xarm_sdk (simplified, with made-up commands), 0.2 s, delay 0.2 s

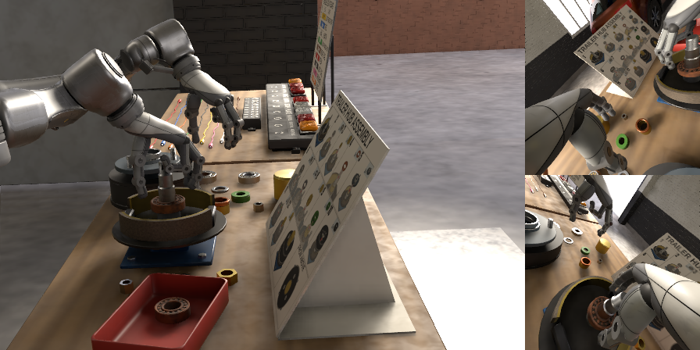R 592 3 125, 0 0 -100, 86 51 0, 75, tips 11 5 134, 26 96 136, 7 97 135, -11 44 71. L 657 244 144, 0 0 -100, -87 49 0, 75, tips 11 -6 134, 26 -97 136, 7 -97 136, -11 -43 71. Base. Camera 788 -1104 487, -2 95 -30, 100 1 -4
right.set_servo_cartesian([592.5, 3.1, 125.2, -179.8, 0.1, 120.5])
right.set_gripper_position(616)
right.move_thumb(11.2, 5.3, 133.8)
right.move_index(25.6, 96.3, 135.7)
right.move_middle(6.7, 96.9, 135.4)
right.move_ring(-11.1, 43.6, 71.4)
left.set_servo_cartesian([657.0, 244.1, 144.2, -179.9, -0.1, -119.2])
left.set_gripper_position(614)
left.move_thumb(11.2, -5.5, 134.0)
left.move_index(25.8, -96.5, 135.6)
left.move_middle(6.7, -96.7, 135.5)
left.move_ring(-10.7, -43.5, 70.9)
base.move(0.0, 0.0, 0.0)

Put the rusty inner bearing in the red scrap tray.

right.set_servo_cartesian([592.6, 4.0, 98.4, -179.8, 0.2, 120.5])
right.set_gripper_position(409)
right.move_thumb(13.7, 19.7, 133.8)
right.move_index(25.6, 82.9, 135.6)
right.move_middle(6.7, 82.2, 135.5)
right.move_ring(-11.1, 43.6, 71.5)
left.set_servo_cartesian([629.7, 357.4, 121.4, -180.4, 0.0, -119.7])
left.set_gripper_position(615)
left.move_thumb(11.7, -6.0, 134.0)
left.move_index(25.8, -96.8, 135.6)
left.move_middle(6.6, -96.0, 135.5)
left.move_ring(-10.7, -43.6, 70.7)
